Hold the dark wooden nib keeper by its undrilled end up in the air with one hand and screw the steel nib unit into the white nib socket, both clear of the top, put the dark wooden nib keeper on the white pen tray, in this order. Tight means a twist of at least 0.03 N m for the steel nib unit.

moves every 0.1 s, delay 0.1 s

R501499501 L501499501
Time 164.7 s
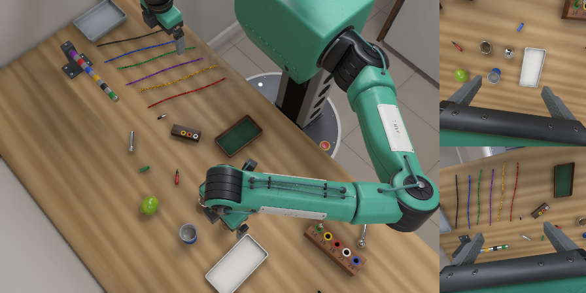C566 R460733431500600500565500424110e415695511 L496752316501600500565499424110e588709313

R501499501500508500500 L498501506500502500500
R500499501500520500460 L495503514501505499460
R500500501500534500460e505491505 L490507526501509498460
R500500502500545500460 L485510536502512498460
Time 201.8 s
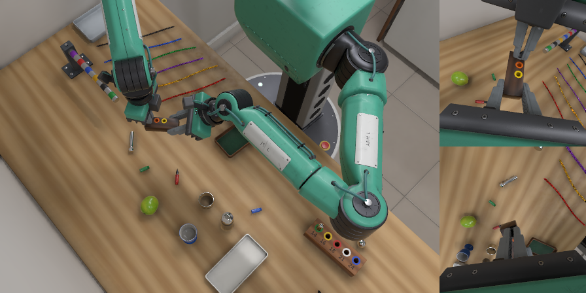C566 R447757383501600501543499590005e434674471 L461762380424565506508500600031e568725311

R501499501500545501500
R500499501500532500513
R500499502500515500500
R500499502
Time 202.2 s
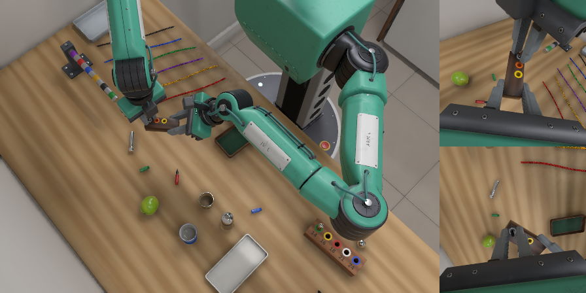C566 R447757383501600500580499560018e439670471 L461762380424565506508500600031e568725311

hold
R501499501500490500500
R500499501500473500500
R500499501500458499500
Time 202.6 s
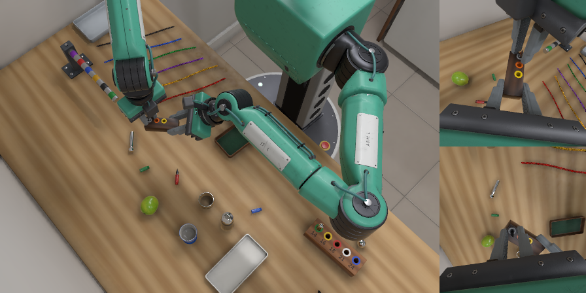C566 R447757383501600501573499569018e439670471 L461762380424565506508500600031e568725311

R500499501500449499500
R500500501499445499500
R500500501499444500500e485519501
R500499502499444500500
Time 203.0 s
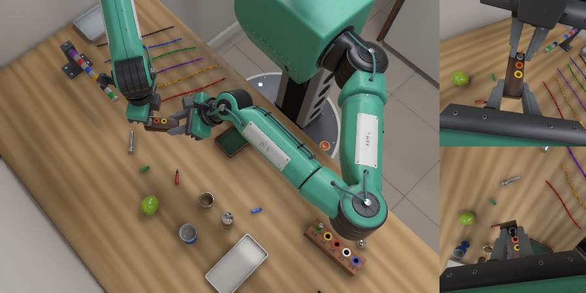C566 R447757383501600501496499600018e430680472 L461762380424565506508500600031e568725311

R501499501500445500500
R501499501500445499500
R501500501500444499500e488519498
R500500501499444499500
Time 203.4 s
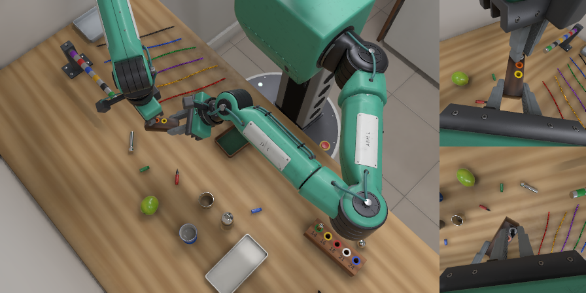C566 R447757383501600501424500565018e425687472 L461762380424565506508500600031e568725311

R500499501499444499500
R500499501500444500500e492516498
R501500501500445500500
R501500501500445499500
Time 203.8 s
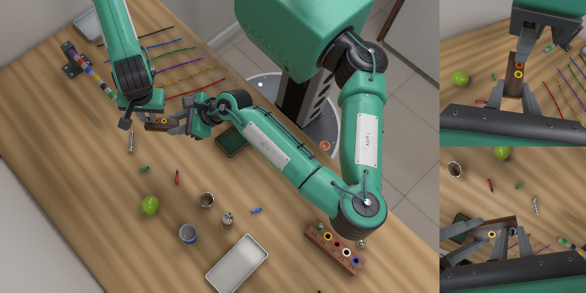C566 R447757383500600501400500499018e421693472 L461762380424565506508500600031e568725311

R500499501499444499500
R500499501499449499500e495513497
R501499502500458499500
R501499501500472500500
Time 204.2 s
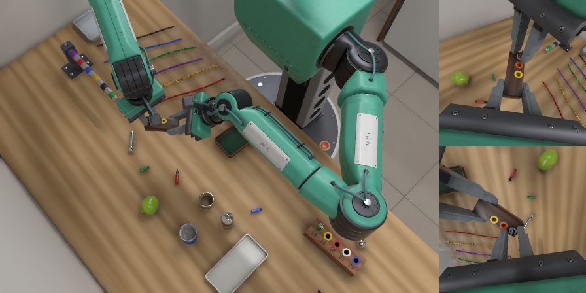C566 R447757384501600501434501425018e418700472 L461762380424565506508500600031e568725311

R501499501500487500500
hold
hold
R501499501500500500482
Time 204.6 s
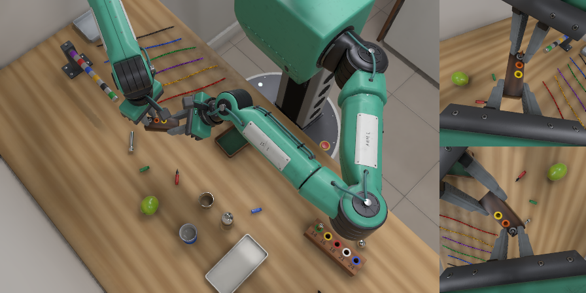C566 R447757384501600501443501418018e418701472 L461762380424565506508500600031e568725311

hold
hold
hold
R500500501500503500500
